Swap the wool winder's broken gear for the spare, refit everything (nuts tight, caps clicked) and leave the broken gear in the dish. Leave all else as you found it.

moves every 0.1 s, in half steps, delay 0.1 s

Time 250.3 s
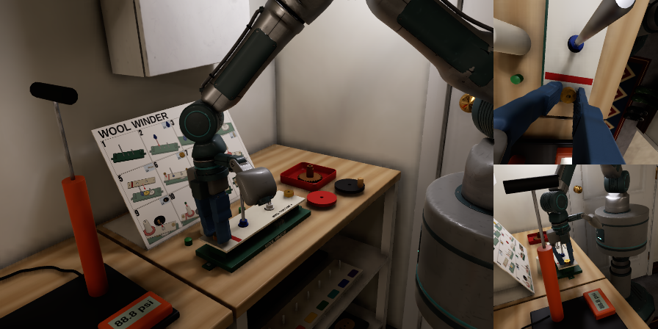C522 R480618433508599490559488420024e545489436

R488498499498624502500
R490498503498624502500
R489498505500622502500
R491498507500622502500
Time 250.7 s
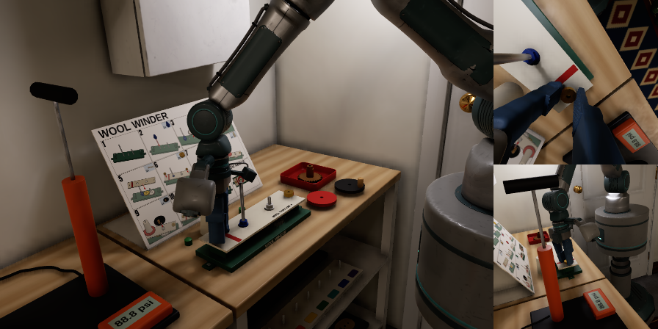C522 R477618433497599488475488404024e547487437

R493498509498620502500
R495498511498618502500
R499498512500618502500
R500498514500618500500
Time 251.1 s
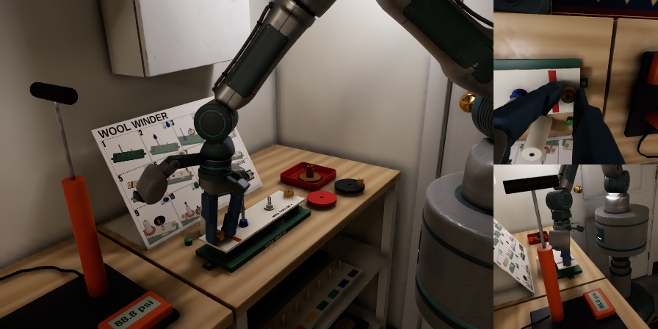C522 R475618434490599494411488456024e549486436

R505498513500618500500
R507498513500618500500
R509498511500620500500
R511498509500620500500
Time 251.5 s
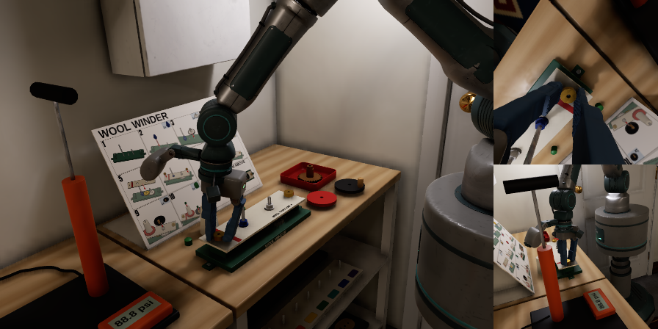C522 R475618437489599504408488537024e549485434

R511498507500600500500
R509498505500572500500
R506498503500540500500
R504498500
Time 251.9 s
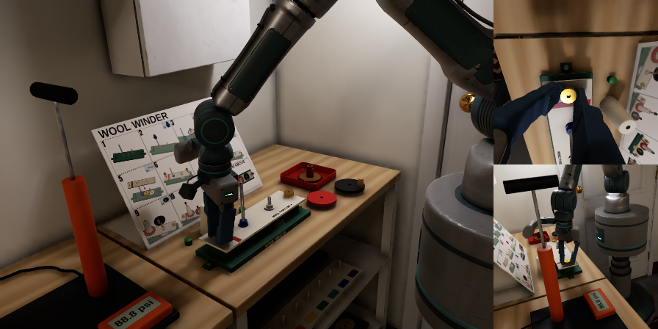C522 R476618439494599510454488588024e548486433

hold
hold
R502498500500500500510
hold
hold
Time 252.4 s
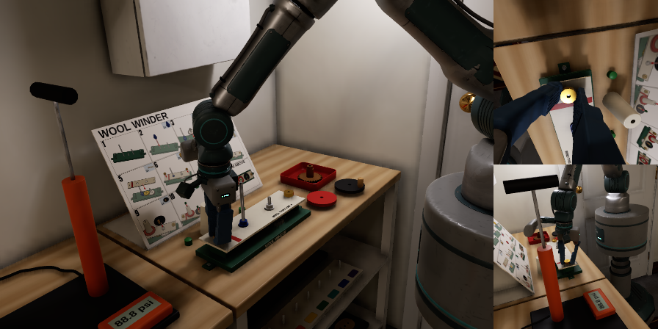C522 R477618439495599511460488591024e548487432

hold
R500496498500486500500
R498496500500464500500
R494496497500432500500
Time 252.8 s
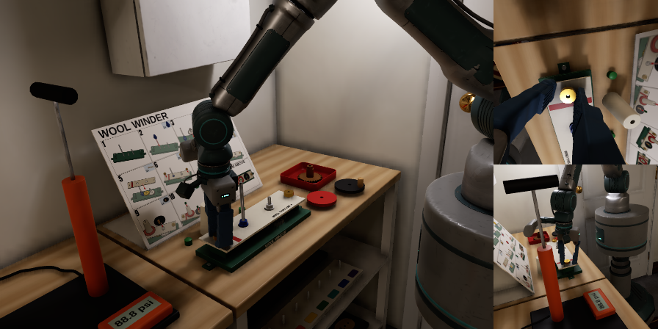C522 R476618439495599511457488590034e548487432

R491496493500402500500
R491498489500384502500
R495498487500380502500
R500496486500380502500
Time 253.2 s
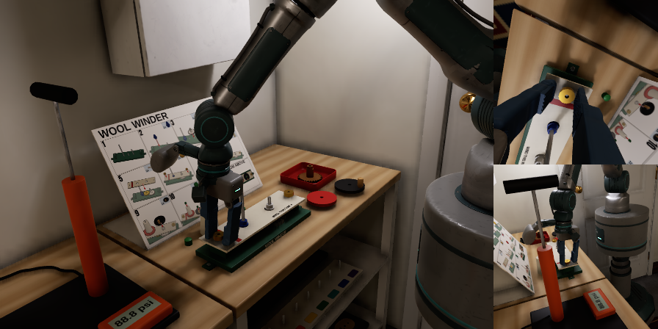C522 R474618438490599506413489548034e548486433

R502496484500382500500
R504498484500382500500
R508498485500382500500
R512496487498380502500
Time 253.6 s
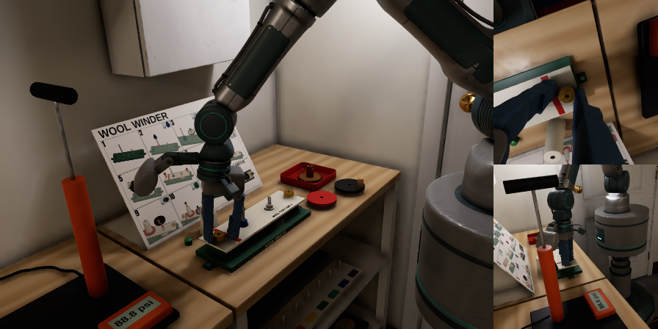C522 R474618434489599496407489466034e548486435

R515496490498378500500
R517498492500376500500
R519498494500376500500
R520496498500376500500
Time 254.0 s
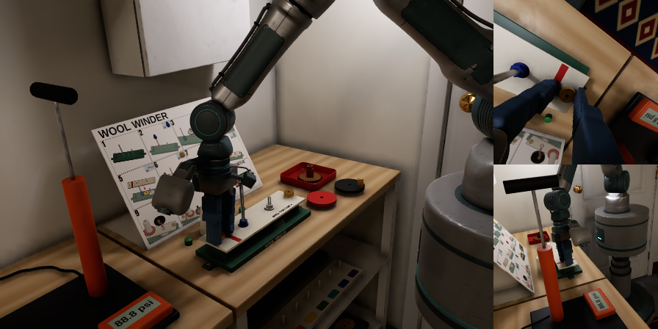C522 R476618432496599489465488407034e548487436

R520496502500376498500
R517498506500376498500
R515498508500376498500
R515498512500376500500
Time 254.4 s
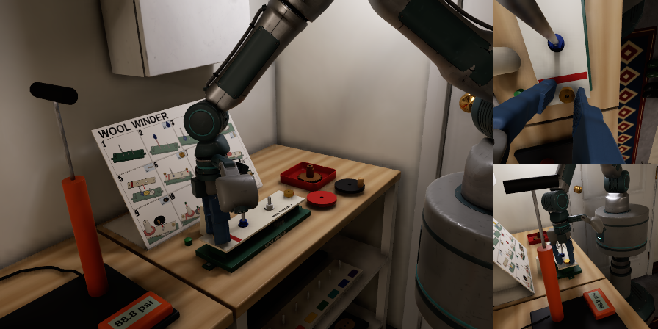C522 R480618432506599489550488414034e546489436

R512498514502376500500
R508498517502378500500
R504496517502378500500
R500496518502376500500
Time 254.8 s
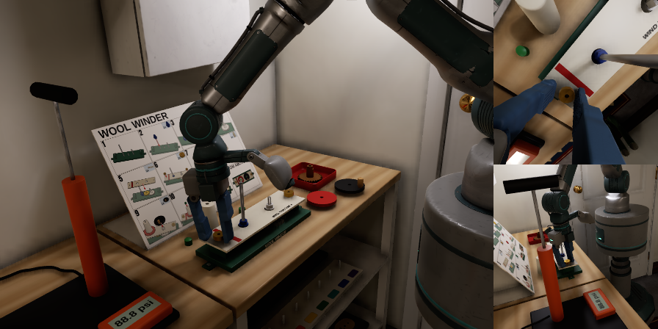C522 R482618435512599497598488485034e545490435

R498496516502376500500
R494498513502376500500
R491498511502378500500
R489496509502384500500
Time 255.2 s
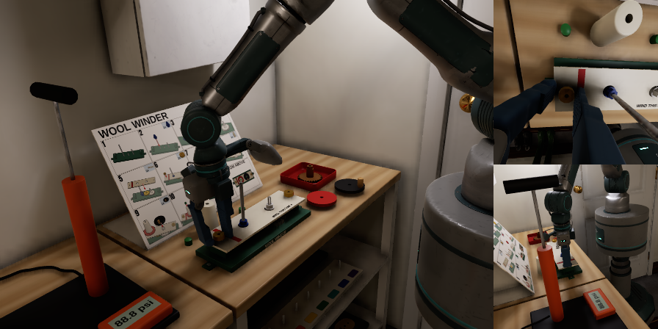C522 R481618438509599507574488566034e545489433

R489496505502406502500
R494496503502434502500
R498496498502468502500
R500496496500490502475
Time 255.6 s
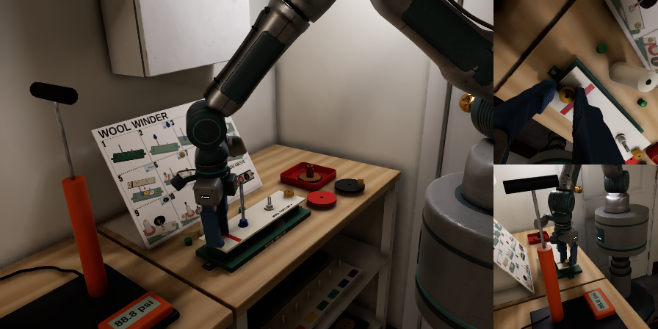C522 R478618440502599512515488598034e546488433

R502498496
hold
R502498498
R504498498500508500500
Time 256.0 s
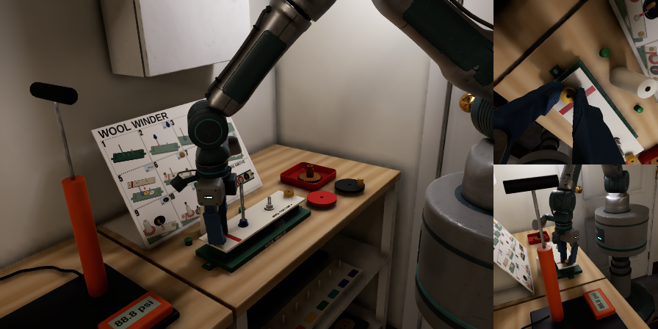C522 R478618439501599512511488599024e547488432

R506498499500530500500
R508498497500558500500
R511498495498590500500
R513498493498612500500
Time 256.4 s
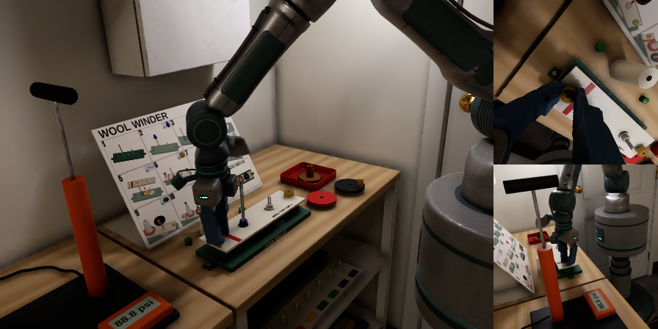C522 R479618439504599512531488594024e546488432

R511498489498624500500
R510498487498624500500
R506498487498624500500
R504498486498624500500
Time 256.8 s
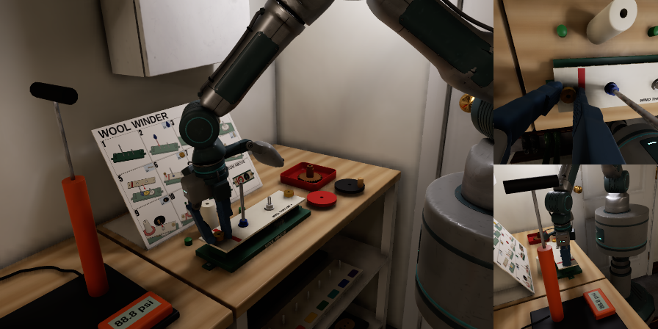C522 R481618437511599505591488541024e545490433

R500498486498624502500
R497498488498624502500
R493498489498624502500
R491498491498624502500
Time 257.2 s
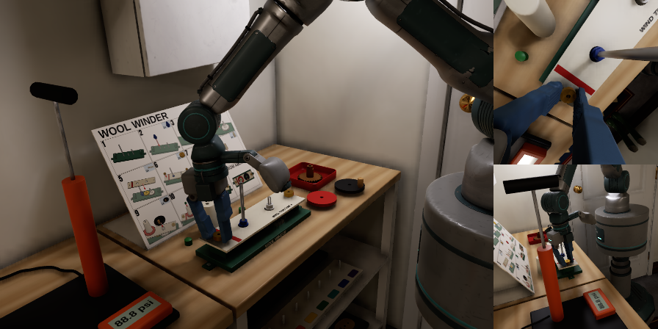C522 R481618434511599495589488455024e545490435

R491498493498624502500
R488498497500624500500
R488498499500624500500
R488498503498624502500
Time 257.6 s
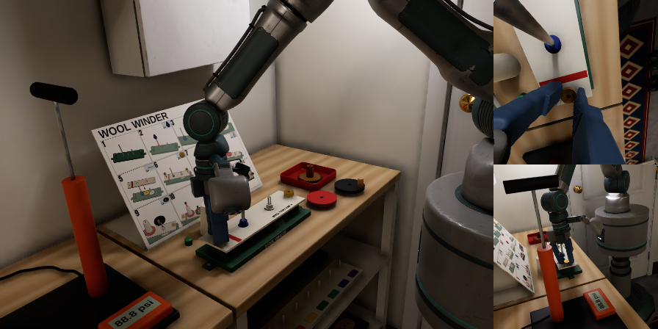C522 R479618432503599488521488403024e546489437

R489498505500624502500
R491498507500622502500
R493498509500620502500
R495498511500618502500
